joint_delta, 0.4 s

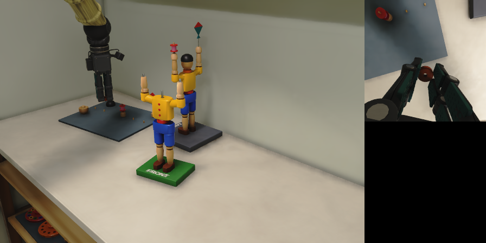R joints 139 9 12 98 -21 -44 58, 777 -189 158, 0 1 -100, -63 -78 -1, 24. Torso joints 581. Base. Camera -173 -1106 598, 78 49 -39, 52 -85 -3

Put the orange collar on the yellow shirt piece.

R582570452537475453448490 T499 B500500500
